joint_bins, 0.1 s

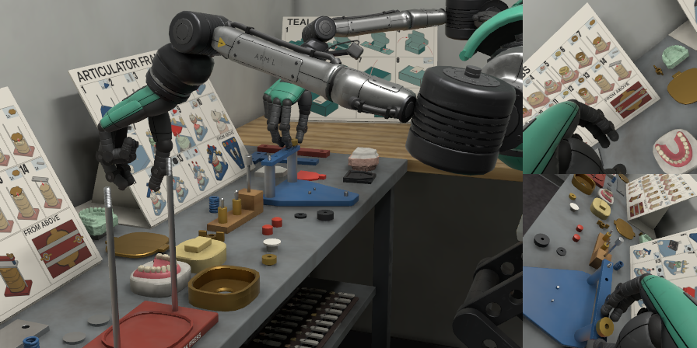R joints 109 56 -101 100 114 -54 -36, 527 -142 100, 1 -2 -100, 31 95 -1, 29, tips 15 25 124, 24 69 125, 6 69 125, -10 41 66, -21 38 59. L joints 85 87 -62 102 82 -67 16, 526 440 174, 0 0 -100, -100 1 0, 28, tips 15 -26 124, 23 -69 125, 6 -68 125, -10 -40 66, -21 -39 59. Torso joints 200. Base. Camera -33 1378 479, 37 -89 -27, -93 -38 -1

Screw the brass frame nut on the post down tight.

121 115 136 108 140 101 86 76 128 128 128 128 128 128 128 128 128 128 128 128 128 128 128 128 128 128 128 128 128 128 75 128 128 128 128 128 128 128 128 128 128 128 128 128 128 128 128 128 128 128
